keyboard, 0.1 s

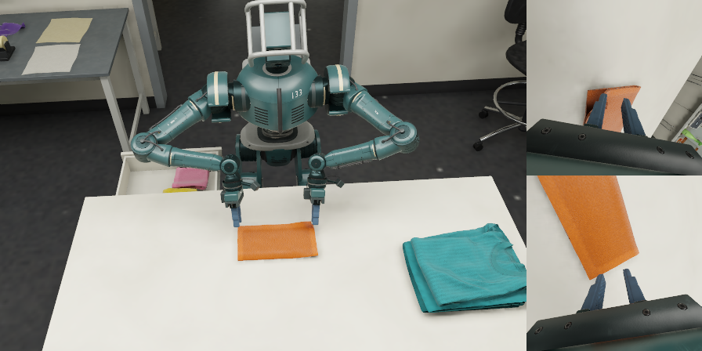R -146 1406 1164, 7 88 -48, -11 -47 -88, 32. L 127 1423 1175, -7 82 -57, 2 -57 -82, 27. Base. Camera 2281, -3 71 70, 100 4 0

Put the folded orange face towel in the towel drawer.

R> d2 r4 s1 i2 e3 l1 L> d3 r4 w1 i1
